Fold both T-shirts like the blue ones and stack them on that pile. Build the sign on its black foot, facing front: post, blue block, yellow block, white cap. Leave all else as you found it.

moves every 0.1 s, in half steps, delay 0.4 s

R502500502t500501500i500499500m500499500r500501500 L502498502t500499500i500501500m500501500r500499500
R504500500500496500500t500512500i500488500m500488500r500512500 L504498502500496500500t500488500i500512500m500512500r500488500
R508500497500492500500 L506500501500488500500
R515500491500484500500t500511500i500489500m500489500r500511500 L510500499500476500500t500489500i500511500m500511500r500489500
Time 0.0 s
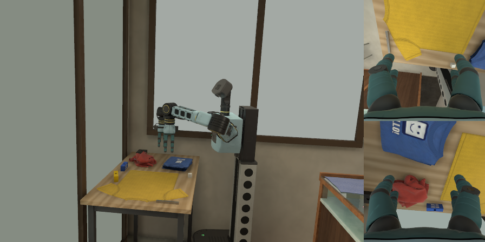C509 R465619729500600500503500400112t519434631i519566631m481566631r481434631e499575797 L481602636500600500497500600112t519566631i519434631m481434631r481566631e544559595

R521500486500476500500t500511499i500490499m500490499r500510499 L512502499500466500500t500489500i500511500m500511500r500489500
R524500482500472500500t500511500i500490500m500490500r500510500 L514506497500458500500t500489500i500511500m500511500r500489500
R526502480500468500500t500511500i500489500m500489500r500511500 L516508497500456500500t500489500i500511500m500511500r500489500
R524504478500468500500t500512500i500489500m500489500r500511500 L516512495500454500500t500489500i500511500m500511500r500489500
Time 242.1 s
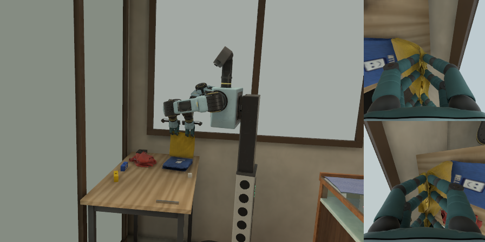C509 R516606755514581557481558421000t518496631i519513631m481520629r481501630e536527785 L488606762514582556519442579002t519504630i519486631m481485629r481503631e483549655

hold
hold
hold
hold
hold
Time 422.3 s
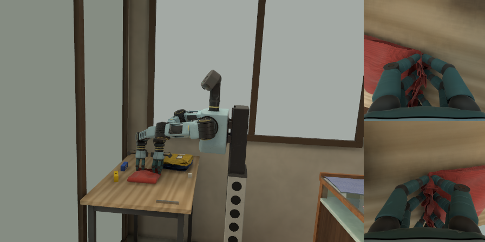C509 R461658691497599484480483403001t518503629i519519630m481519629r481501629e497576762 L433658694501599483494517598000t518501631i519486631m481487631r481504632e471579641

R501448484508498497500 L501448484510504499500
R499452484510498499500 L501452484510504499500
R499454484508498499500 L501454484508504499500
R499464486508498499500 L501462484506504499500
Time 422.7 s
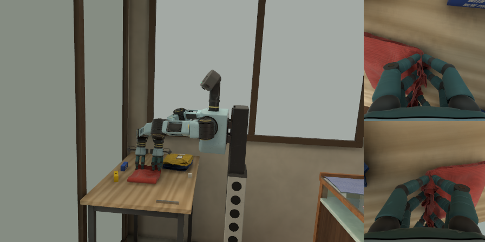C509 R461650689499599487480487403001t518503629i519519630m481519629r481501629e496572760 L432651692498599487495513599000t518501631i519486631m481487631r481504632e466573634

R499470490 L501470488506504499500
R501480492 L501480492
R502490496502500500500
R502496498502500500500
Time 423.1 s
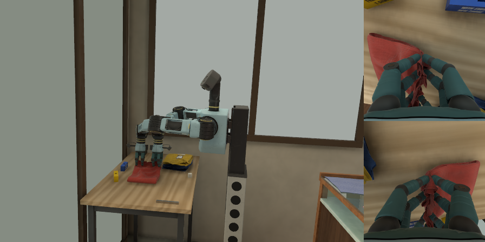C509 R461643687500600491481491402001t518503629i519519630m481519629r481501629e494569758 L432644690498600492498508600000t518501631i519486631m481487631r481504632e464568627

hold
hold
hold
hold
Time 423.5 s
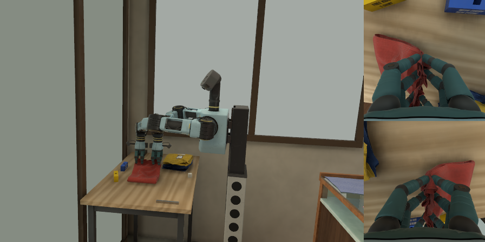C509 R461641686500600493481493402001t518503629i519519630m481518629r481501629e493568757 L432641689499600494499506600000t518501631i519486631m481487631r481504632e463566625

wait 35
R501490494 L503490494
R501480490502498500500e493486487 L501480488
R500468482 L502468482502502500500
R500458476504498500500 L500458476504504498500
R500452472504498500500 L500450474
R500450472504496500500 L498448472504504498500
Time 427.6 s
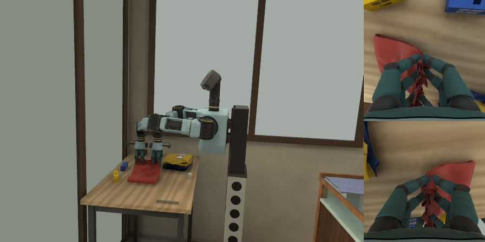C509 R460641686500600493481493402001t518503629i519519630m481518629r481501629e493567756 L432641689499600493499507600000t518501631i519486631m481487631r481504632e463566624

R502456476 L500456476
R502468482504498500500 L500466482502504498500
R501480490 L501478488
hold
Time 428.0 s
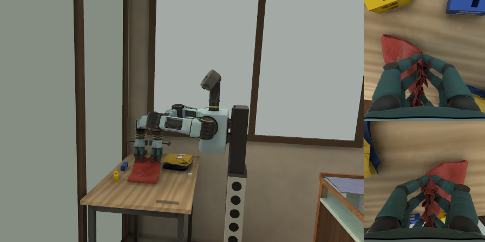C509 R460635682500600495483495402001t518503629i519519630m481518629r481501629e491563753 L432635686499600495500505600000t518501631i519486631m481487631r481504632e462562619

R502494498500500500500
hold
hold
hold
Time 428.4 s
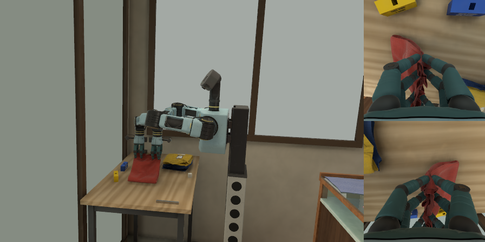C509 R460630680500600497484497401001t518503629i519519630m481518629r481501629e490562751 L432630683500600496502504600000t518501631i519486631m481487631r481504632e462560616

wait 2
R502494500 L502494500
R502484500e500482498 L502484500e502484504
R502468500e500466498 L502466500e502470504
R502450498e500452498 L502450498e502456502
R502442498e500450498 L502442498e500452502
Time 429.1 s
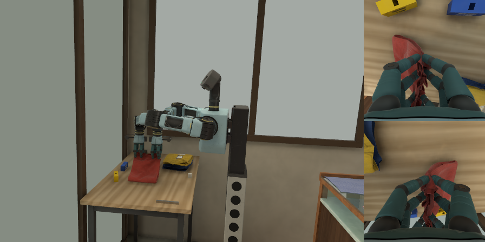C509 R460629680500600497484497401001t518503629i519519630m481518629r481501629e490561751 L432629683500600496502504600000t518501631i519486631m481487631r481504632e462559616

R502440498e500448500 L502440498e500448502
R502442500e500446500 L502440498e500446502
R502442500e500446500 L502442498e500446502
R502444500e500446498 L502444500e500448502
